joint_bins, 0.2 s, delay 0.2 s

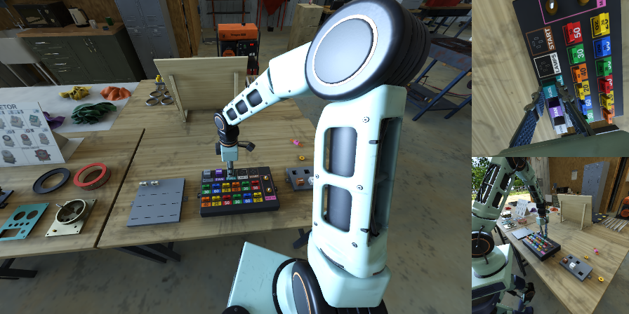R joints -19 32 29 110 -22 43 -53, 370 308 76, 0 0 -100, -92 -40 0, 26. Torso joints 375. Base. Camera -7 159 656, 61 20 -77, 31 -95 0

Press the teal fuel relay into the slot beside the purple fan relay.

128 128 128 128 128 128 128 75 128 128 128 128
